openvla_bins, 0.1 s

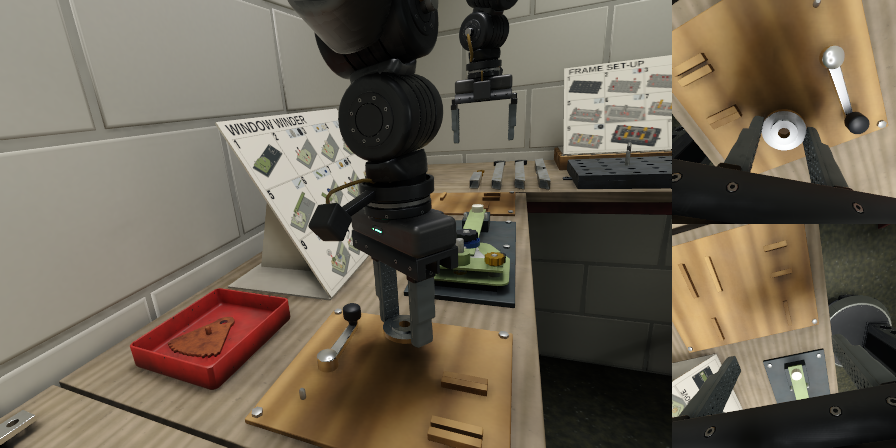R 323 -193 828, 11 95 29, 90 3 -43, 100. L 72 102 397, 11 95 29, -46 -21 86, 44. Base. Camera 1126, -11 -95 -29

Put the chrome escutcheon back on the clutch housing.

128 128 128 128 128 128 232 138 117 140 128 128 128 80 128 128 128
